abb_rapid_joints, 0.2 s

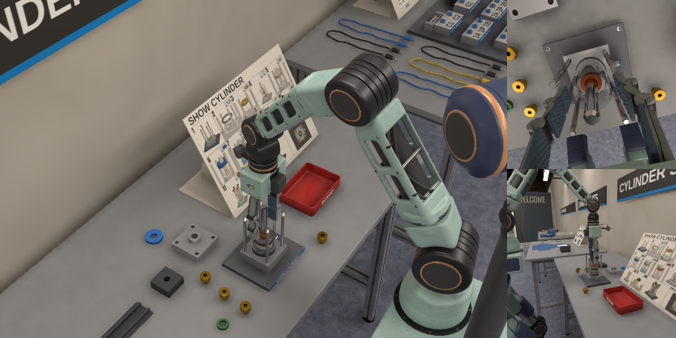R joints -10 27 -23 115 15 42 -19, 458 -70 130, -1 -1 -100, -5 -100 1, 64. Torso joints 371. Camera -104 858 1289, 40 -62 -67, -85 -53 -1
MoveAbsJ [-10.2,27.2,-23.0,114.6,14.9,41.6,-18.8], vmax, fine, tool0;
g_MoveTo 63.7;
Set_torso [371.2];

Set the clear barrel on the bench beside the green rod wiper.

MoveAbsJ [-10.2,27.2,-22.9,114.8,15.0,41.2,-18.9], vmax, fine, tool0;
g_MoveTo 48.2;
